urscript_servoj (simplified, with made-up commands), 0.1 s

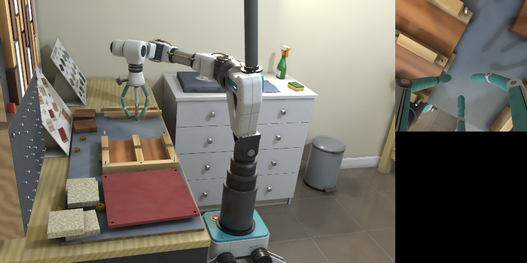R joints 100 50 -77 110 -84 102 -28, 477 -152 109, 0 2 -100, -1 -100 -2, 46, tips 0 -29 199, 25 15 199, -26 15 199. Torso joints 240. Base. Camera 632 1401 784, -25 -87 -43, -97 24 7
servoj([1.7413, 0.8649, -1.3504, 1.9169, -1.4632, 1.7733, -0.4918])
rq_move(188)
set_thumb([0.000, -0.029, 0.199])
set_index([0.025, 0.015, 0.199])
set_middle([-0.026, 0.015, 0.199])
set_torso([0.240])
set_base([0.000, 0.000, 0.0000])

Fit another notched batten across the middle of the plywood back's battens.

servoj([1.7289, 1.0386, -1.3330, 1.9275, -1.4688, 1.7961, -0.6491])
set_index([0.026, 0.015, 0.199])
set_base([0.000, 0.000, 0.0002])
